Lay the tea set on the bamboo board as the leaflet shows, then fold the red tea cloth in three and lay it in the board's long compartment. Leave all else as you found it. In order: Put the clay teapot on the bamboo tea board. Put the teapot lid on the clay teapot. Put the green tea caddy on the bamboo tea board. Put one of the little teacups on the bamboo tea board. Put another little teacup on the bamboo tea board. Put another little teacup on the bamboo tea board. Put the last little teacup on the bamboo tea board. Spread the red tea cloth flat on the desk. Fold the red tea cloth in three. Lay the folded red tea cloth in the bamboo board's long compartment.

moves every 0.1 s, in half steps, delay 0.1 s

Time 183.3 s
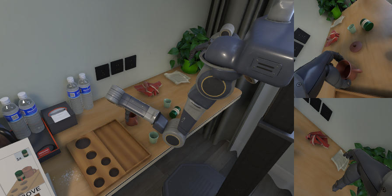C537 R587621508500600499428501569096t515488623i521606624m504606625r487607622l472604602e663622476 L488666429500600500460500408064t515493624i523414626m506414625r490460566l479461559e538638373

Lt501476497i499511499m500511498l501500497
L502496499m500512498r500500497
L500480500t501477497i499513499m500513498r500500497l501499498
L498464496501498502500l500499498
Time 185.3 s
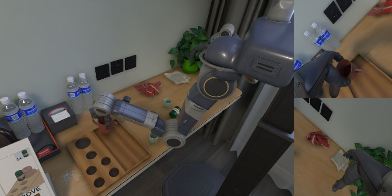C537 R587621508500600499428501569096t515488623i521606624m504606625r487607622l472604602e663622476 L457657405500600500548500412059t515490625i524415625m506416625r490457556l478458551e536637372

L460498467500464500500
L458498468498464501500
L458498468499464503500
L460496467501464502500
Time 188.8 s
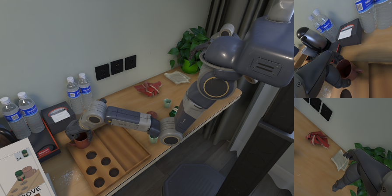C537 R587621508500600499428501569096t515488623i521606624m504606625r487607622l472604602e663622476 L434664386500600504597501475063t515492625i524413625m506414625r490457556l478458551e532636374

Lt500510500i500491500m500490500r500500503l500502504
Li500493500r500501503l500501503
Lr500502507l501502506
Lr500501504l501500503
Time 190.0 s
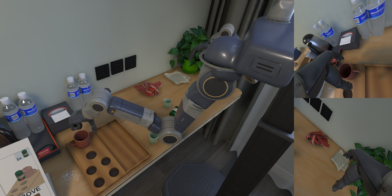C537 R587621508500600499428501569096t515488623i521606624m504606625r487607622l472604602e663622476 L440652391500600503596501471084t515503625i524404626m506404625r490459565l479460559e532636374

L588498555499516498500
L588500555499516498500
L586500556499514498500
L586500556500514500500
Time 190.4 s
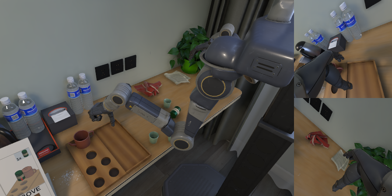C537 R588621508500600499428501569096t515488623i521606624m504606625r487607622l472604602e663622476 L460652403500600503592501460084t515503625i524404626m506404625r490460566l478461560e545639371

L586500556500516500500
L586500556499516498500
L586500556499516498500
L586500556500516500500
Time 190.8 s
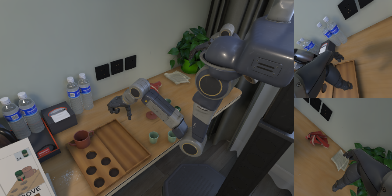C537 R588621508500600499428501569096t515488623i521606624m504606625r487607622l472604602e663622476 L479652416500600502586501450084t515503625i524404626m506404625r490460566l478461560e555641365

L586500556500516500500
L586500556500516500500
L585500554497516499500
L584504555497516499500
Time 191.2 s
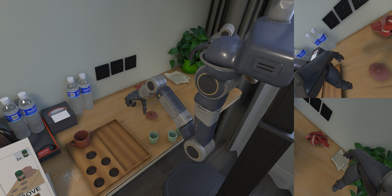C537 R588621508500600499428501569096t515488623i521606624m504606625r487607622l472604602e663622476 L495652427500600501581501441084t515503625i524404626m506404625r490460566l478461560e559641360

L583510554500514500500
L571526544500512500500
L551538532500510500500
L529538516
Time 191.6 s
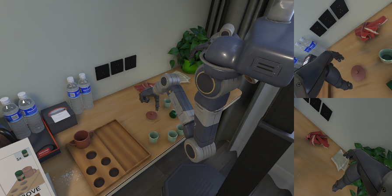C537 R588621508500600499428501569096t515488623i521606624m504606625r487607622l472604602e663622476 L513655439500600500574500433084t515503625i524404626m506404625r490460566l478461560e559641358

L512530505
L502518499
hold
hold
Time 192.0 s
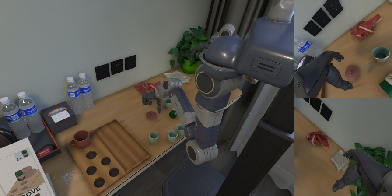C537 R588621508500600499428501569096t515488623i521606624m504606625r487607622l472604602e663622476 L517661442500600500572500431084t515503625i524404626m506404625r490460566l478461560e560640355

hold
L501510497t500492500i500508500m500508500
L501524497t500489500i500511500m500512500
L499534498t500489500i500511500m500512500
L499536498t500490500i500511500m500512500
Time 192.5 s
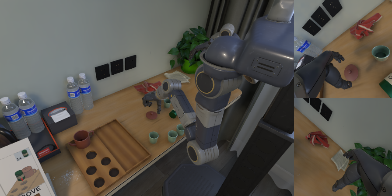C537 R588621508500600499428501569096t515488623i521606624m504606625r487607622l472604602e663622476 L517664442500600500572500431070t515496625i524411626m506411625r490460566l478461560e561640354

L499530498t500490500i500511500m500512500
L499522498t500491500i500511500m500507500
L501512497t500492500i500506500m500505500
Lt500499500
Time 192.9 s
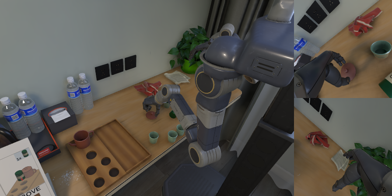C537 R588621508500600499428501569096t515488623i521606624m504606625r487607622l472604602e663622476 L516671442500600500572500431044t515484625i524425626m506425625r490460566l478461560e562640352

Lt500492499i499505499m500507499r500499498l501500498
Lt500498500i500502500m500501500r500499500l501500500
Lt500491498i500505499m500504499r500499498l501499498
Lt500496500i500504500m500504500r500500501l500500501
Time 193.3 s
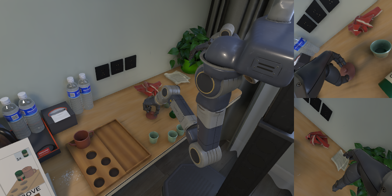C537 R588621508500600499428501569096t515488623i521606624m504606625r487607622l472604602e663622476 L517671442500600500572500431032t515477624i523430625m506430625r490460565l479461559e562640352

Li500504500
Lt500498501i500503501m500504501
Lt500497500i500504500m500504500
Lt500496500i500505500m500505500
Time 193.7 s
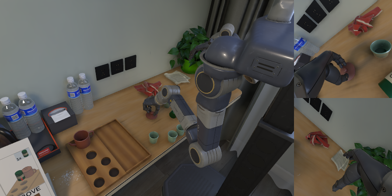C537 R588621508500600499428501569096t515488623i521606624m504606625r487607622l472604602e663622476 L517671442500600500572500431024t515473624i524434625m506434625r490460566l479461560e562640352

Lt500496500i500506500m500505500
Lt500496500i500505500m500505500
Lt500496500i500506500m500505500
Lt500496500i500506500m500505500
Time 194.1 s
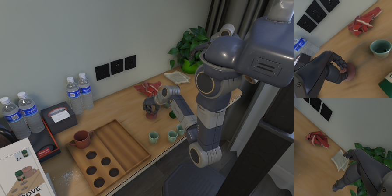C537 R588621508500600499428501569096t515488623i521606624m504606625r487607622l472604602e663622476 L517671442500600500572500431013t515469624i524441626m506440625r490460566l479461560e562640352

Lt500498500i500506500m500505500
Lt500501500i500500499m501503500
Lt500493498i499504498m500502498l500500499
Lt501487496i498505497m500503497r500500497l501500498
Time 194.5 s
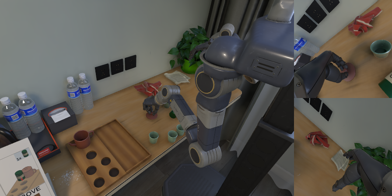C537 R588621508500600499428501569096t515488623i521606624m504606625r487607622l472604602e663622476 L516671442500600500572500431009t515468625i524445626m506444626r490460566l479461560e562640352

L501496497l501500497
L499480498m500504498r500500497
L499462498t501490497i499506498r500500497l501499497
L499444498r500500497
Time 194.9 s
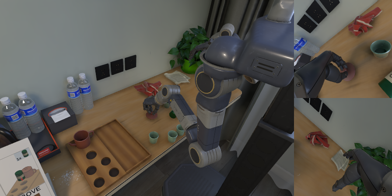C537 R588621508500600499428501569096t515488623i521606624m504606625r487607622l472604602e663622476 L516670442500600500572500431007t515466624i524444625m506444625r490460563l479461557e562640352

L495432496r500500497l500500498
L485428488r500500497l500500498
L467432477t501488497i498507498m499505498l500500498
L443452460t502487496m499506498r500499497l500499498
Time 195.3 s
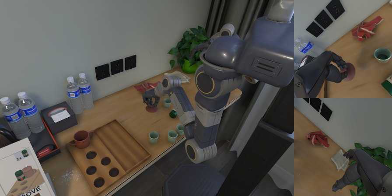C537 R588621508500600499428501569096t515488623i521606624m504606625r487607622l472604602e663622476 L515656441499600500572500431007t515466624i524444625m506444625r490460560l479460554e559640357

L425474447t502486495i498508497m500506497
L415488441m500506497l500499499
L411496439r500499499l500499499
L411500439
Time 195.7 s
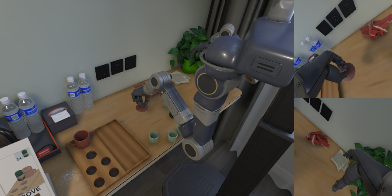C537 R588621508500600499428501569096t515488623i521606624m504606625r487607622l472604602e663622476 L500649430500600500572500431006t515466624i524444626m506444625r490459557l478459552e558641361

L409500439
L409500439t502486496r499498499
L411498439
L411498439500500500500
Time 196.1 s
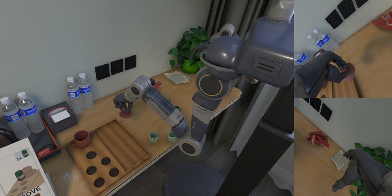C537 R588621508500600499428501569096t515488623i521606624m504606625r487607622l472604602e663622476 L479649417500600500572500431006t515466624i524444625m506444625r490458556l478459551e552641367

L412500440
L412500440
L411498439
L411498439
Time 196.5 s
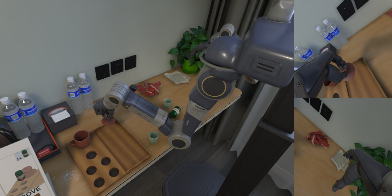C537 R587621508500600499428501569096t515488623i521606624m504606625r487607622l472604602e663622476 L462649406500600500572500431006t515466624i524444625m506444625r490457556l478459551e540638372

L414498439
L422500446
L433502454
L454508468
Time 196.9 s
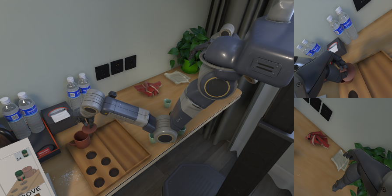C537 R587621508500600499428501569096t515488623i521606624m504606625r487607622l472604602e663622476 L440649392501600500572500431006t515466624i524444625m506444625r490457556l478459551e525633374

L474512480
L491508491
L501502497
hold
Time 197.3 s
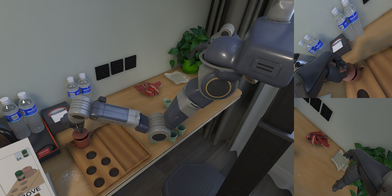C537 R587621508500600499428501569096t515488623i521606624m504606625r487607622l472604602e663622476 L433651387500600500572500431006t515466624i524444625m506444625r490457556l478459551e519630373

hold
hold
L501506502
L501514502
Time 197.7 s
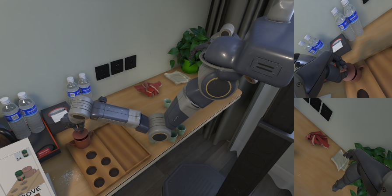C537 R587621508500600499428501569096t515488623i521606624m504606625r487607622l472604602e663622476 L433652387500600500572500431006t515466624i524444625m506444625r490457556l478459551e520630373

L501518502
L500516500
L502510499
hold
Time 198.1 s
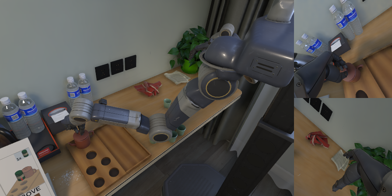C537 R587621508500600499428501569096t515488623i521606624m504606625r487607622l472604602e663622476 L433655387500600500572500431006t515466624i524444625m506444625r490457556l478459551e521631373

hold
Lt501489497i499506498m500504498
Lt500496499i500502499m500501499
Lt500501500i500499500m500499500
Lt500502500i500498500m500498500
Lt500503500i500497500m500497500
Lt500504500i500496500m500496500
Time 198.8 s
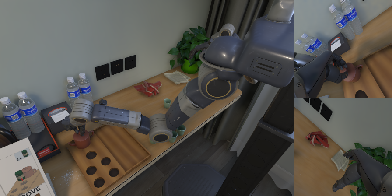C537 R587621508500600499428501569096t515488623i521606624m504606625r487607622l472604602e663622476 L433656387500600500572500431010t515468624i524443626m506442625r490457556l478459551e521631373

Lt500511500i499486500m500487500r500502504l500501502
Lt500518500i499483500m500481500r500501503l501502505
Lt500519500i500478500m500480501r500502507l500501504
Lt500512500m500486501r500500504
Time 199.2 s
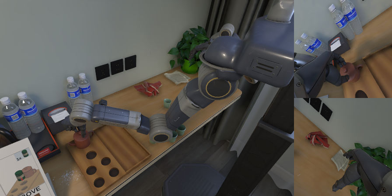C537 R587621508500600499428501569096t515488623i521606624m504606625r487607622l472604602e663622476 L433656387500600500572500431040t515482625i523427626m506426625r490458559l478460554e521631373

Lm500493500r500500504l500500502
Lr500500502
Lr500500502l501500502
Lr500500502l501500502
L502496499
L502482499r500501501
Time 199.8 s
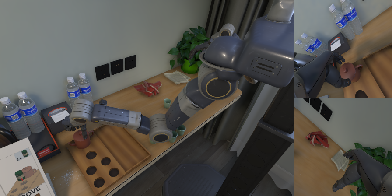C537 R587621508500600499428501569096t515488623i521606624m504606625r487607622l472604602e663622476 L433656387500600500572500431060t515491625i524416626m506416625r490459565l478460558e521631373

L505466502l500501501
L527458513497500504500
L553462527498498508500
L576476537497496511500
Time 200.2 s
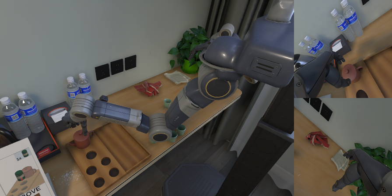C537 R587621508500600499428501569096t515488623i521606624m504606625r487607622l472604602e663622476 L434651388500600500572500431060t515491625i524416626m506416625r490460566l478461559e521631373

L590492543495496512500
L595500547493496513500
L595500547495496512500
L595500547495496512500
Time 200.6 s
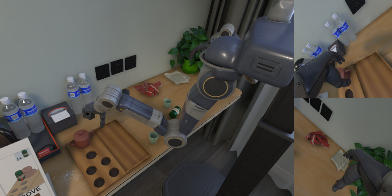C537 R588621508500600499428501569096t515488623i521606624m504606625r487607622l472604602e663622476 L453647398489599495574505433060t515491625i524416626m506416625r490460566l478461559e540638372

L595500547493496513500
L593500548493496513500
L593500548495496512500
L594500545495494512500
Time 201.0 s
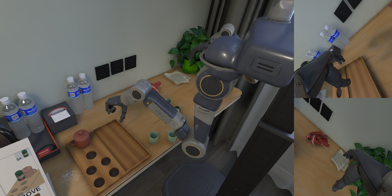C537 R588621508500600499428501569096t515488623i521606624m504606625r487607622l472604602e663622476 L474647408480597490576509435060t515491625i524416626m506416625r490460566l478461559e558641362

L594502545494494510500
L592502546494494510500
L592500546493494513500
L592500546493494513500
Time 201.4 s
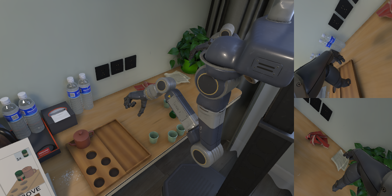C537 R588621508500600499428501569096t515488623i521606624m504606625r487607622l472604602e663622476 L494647419472595485577513438060t515491625i524416626m506416625r490460566l478461559e565640352

L592500546493494513500
L592500546493494513500
L592502546492492511500
L592502546492492511500
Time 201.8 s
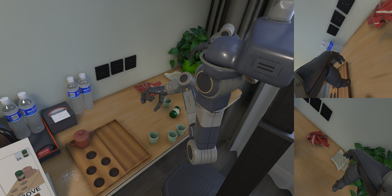C537 R588621508500600499428501569096t515488623i521606624m504606625r487607622l472604602e663622476 L515647429463590478578518440060t515491625i524416626m506416625r490460566l478461559e558640355

L587500545494494510500
L568498534495496507500
L549500524496496505500e499494553
L537500519497496504500e521496536
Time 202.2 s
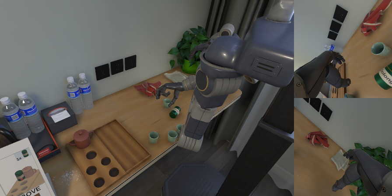C537 R588621508500600499428501569096t515488623i521606624m504606625r487607622l472604602e663622476 L533647439457586472579522443060t515491625i524416626m506416625r490460566l478461559e552640371

L536500517497498504500e539498527
L542502519497498504500e549496524
L554510526497496506500e561490529
L567516532495494507500e568486534
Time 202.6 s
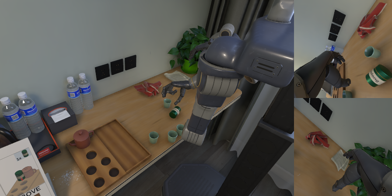C537 R588621508500600499428501569096t515488623i521606624m504606625r487607622l472604602e663622476 L541647443455584469580523445060t515491625i524416626m506416625r490460566l478461559e559639377

L566530531495496507500e559484530
L553546524497498506500
L532548513497498504500
L514538504
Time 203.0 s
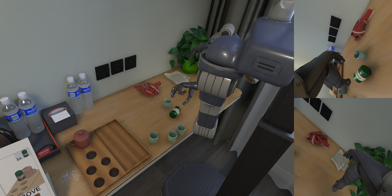C537 R588621508500600499428501569096t515488623i521606624m504606625r487607622l472604602e663621476 L554652449451580465581526447060t515491625i524416626m506416625r490460566l478461559e571636384

L503524501
hold
hold
L500502496
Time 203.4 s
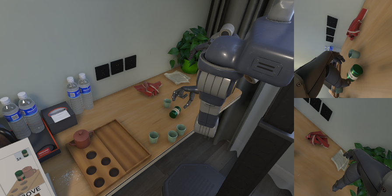C537 R587621508500600499428501569096t515488623i521606624m504606625r487607622l472604602e663621476 L556660451451579463581526447060t515491625i524416626m506416625r490460566l478461559e571636384

L496516493
L491530491
L487540489
L487546489
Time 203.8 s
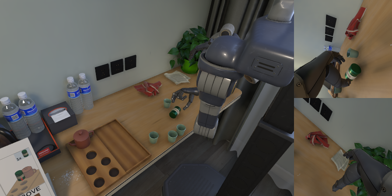C537 R588621508500600499428501569096t515488623i521606624m504606625r487607622l472604602e663621476 L556663450451579464581526447060t515491625i524416626m506416625r490460566l478461559e570637383

L488542490
L491532491
L494516494
hold
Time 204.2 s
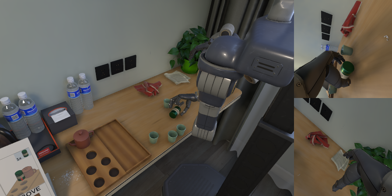C537 R588621508500600499428501569096t515488623i521606624m504606625r487607622l472604602e663621476 L553672448451579464581526447060t515491625i524416626m506416625r490460566l478461559e569638381

hold
hold
Lt500496500i500505500m500505500
hold
Lt500496500i500505500m500505500
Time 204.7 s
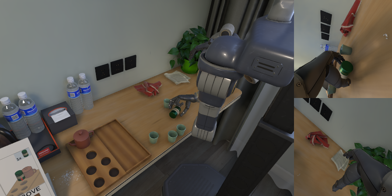C537 R588621508500600499428501569096t515488623i521606624m504606625r487607622l472604602e663621476 L553673448451579464581526447058t515490625i524417626m506417625r490460566l478461559e568638380

Lt500496500i500505500m500505500
Lt500496500i500505500m500505500
Lt500496500i500506500m500505500
Lt500496500i500506500m500505500
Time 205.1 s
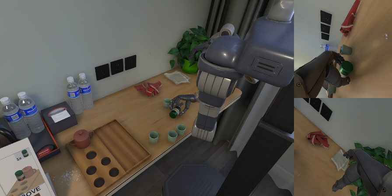C537 R588621508500600499428501569096t515488623i521606624m504606625r487607622l472604602e663621476 L553673448451579464581526447046t515485625i524424626m506424625r490460566l478461559e568638380

Lt500496500i500506500m500505500
Lt500499500i500501500m501500500
Lt501491499i499504499m500503499r500500499l501500499
Lt501481496i499508498m500507497r500500497l501499497
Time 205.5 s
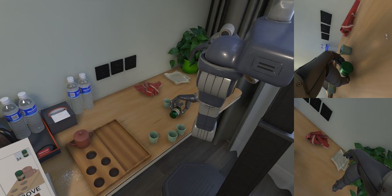C537 R588621508500600499428501569096t515488623i521606624m504606625r487607622l472604602e663621476 L553673448451579464581526447040t515483625i524428626m506428626r490460566l478461559e568638380

Lt502476494i498512497m499511496
L501490497r500500497l501499497
L501474497t502476494i498514497m500512497r500500497
L494454494502500499500l500500498
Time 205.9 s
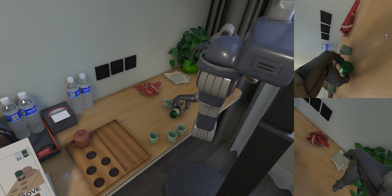C537 R588621508500600499428501569096t515488623i521606624m504606625r487607622l472604602e663621476 L553672448451579464581526447037t515481624i524428625m506428625r490460563l479460556e568638380

L485436488503500496500r500500497l500500498
L465440473508498494500
L440458455516494487500i499513497r500499497l500499498
L422476442520494483500
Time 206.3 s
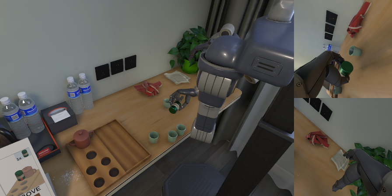C537 R588621508500600499428501569096t515488623i521606624m504606625r487607622l472604602e663621476 L549661446454582466582525448037t515481624i524429626m507429625r490460559l479460554e566639377

L414488435522494482500
L413496433522492482500r500499498l500499498
L411498434523490483500
L413498433523490483500
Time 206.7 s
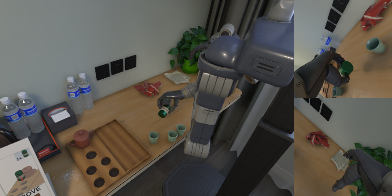C537 R587621508500600499428501569096t515488623i521606624m504606625r487607622l472604602e663622476 L531658433468592478588520456037t515481624i524429626m507429625r490459557l478459552e556641359

L413498433526492484500r500498499e475480402
L413496433526492484500e483472403
L413496433526490484500
L413498433527490486500
